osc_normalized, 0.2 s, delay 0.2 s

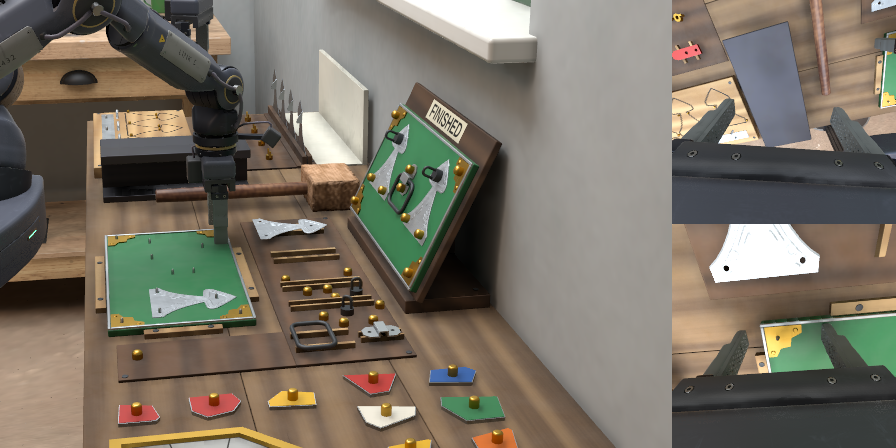R 422 206 21, 0 0 -100, 32 -95 0, 83. L 330 451 228, 0 0 -100, 0 -100 0, 110. Base. Camera 808 -1399 590, -12 94 -32, 99 13 1

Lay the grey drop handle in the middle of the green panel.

[0.001, 0.001, 0.070, 0.000, 0.000, 0.000, -0.60, 0.000, 0.000, 0.000, 0.000, 0.000, 0.000, -1.00, 0.000, 0.000, 0.000]
